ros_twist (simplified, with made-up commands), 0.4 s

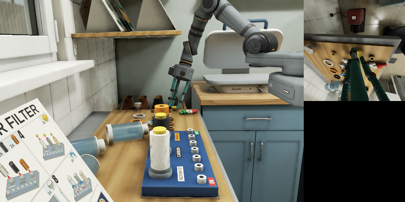R 529 -263 885, 29 24 -93, -70 -60 -38, 37. Base. Camera 545 945 1207, 7 -97 -24, -100 -7 -3

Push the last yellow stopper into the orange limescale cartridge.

twist: {linear: {x: -0.020, y: 0.119, z: 0.119}, angular: {x: -0.12, y: -0.10, z: 0.18}}
gripper: {position: 0.025}
cmd_vel: {linear: {x: 0.000, y: 0.000}, angular: {z: 0.000}}
